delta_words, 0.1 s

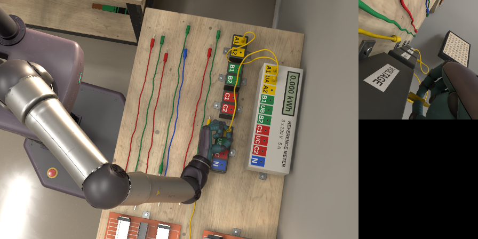R 136 1344 240, 89 18 42, -43 5 90, 0, tips 18 37 106, 18 56 108, 7 45 63, -10 43 56, -22 42 51. Base. Camera 1435, -1 98 20, 100 2 0

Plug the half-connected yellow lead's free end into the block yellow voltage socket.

R down 12 tipaway 0t503525482i507475478m500500500r500500500l501499501 B500500500
